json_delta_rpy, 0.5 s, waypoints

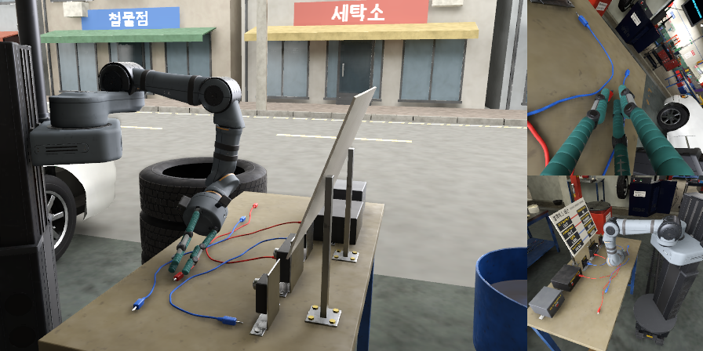R 263 -282 29, -50 -76 -42, -23 -35 91, 23. Base. Camera 154 -1252 461, 29 93 -23, 95 -30 1

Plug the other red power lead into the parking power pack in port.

{"arm": {"position": {"x": -4.2, "y": 3.4, "z": -1.0}, "rotation": {"roll": 0.0, "pitch": 0.1, "yaw": -0.1}}, "base": {"forward": 0.0, "left": -0.1, "turn_left": 0.0}}
